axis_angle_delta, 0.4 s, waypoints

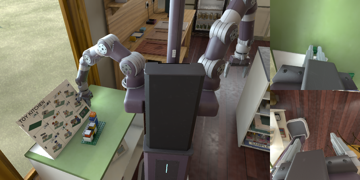R 262 -397 305, 0 0 -100, 0 -100 0, 94. L 246 580 23, 0 -1 -100, -24 -97 1, 14. Base. Camera -762 56 945, 79 13 -60, 12 -99 -5

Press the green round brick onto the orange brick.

right position: 0.0 0.0 0.0; rotation: 0.79 -0.62 -0.03 0.1
left position: -1.0 -4.4 3.8; rotation: 0.16 0.06 0.99 0.8; gripper: 0.0
base: 0.0 0.0 0.0
